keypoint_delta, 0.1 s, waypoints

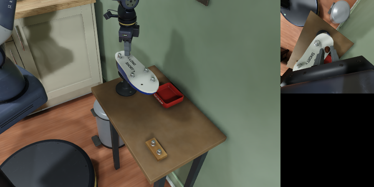R -36 557 809, 0 100 0, 14 -1 99, 23. Camera 752, 2 71 71, 100 -3 0

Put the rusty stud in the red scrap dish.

R500500501474500511525500485
